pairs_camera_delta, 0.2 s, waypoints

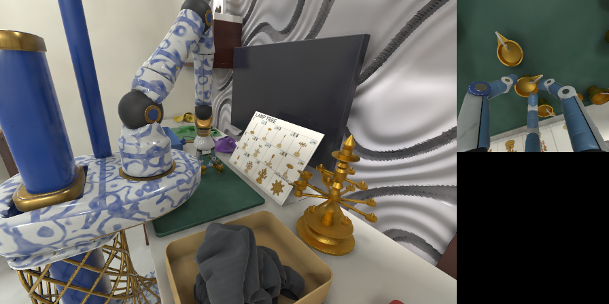R -111 62 936, -4 92 39, 48 -33 82, 29, tips 0 -36 147, 14 8 149, -14 8 148. Base. Camera 1255, 4 -92 -39

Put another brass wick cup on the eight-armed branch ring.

position x=+19 y=-19 z=-29 rotation rx=-1.2 ry=-3.9 rz=-1.1 grip=-15 thumb thumb_x=+0 thumb_y=+14 thumb_z=-4 index index_x=-15 index_y=-11 index_z=-9 middle middle_x=+14 middle_y=-9 middle_z=-8 | base forward=+0 left=+0 turn_left=+0.0
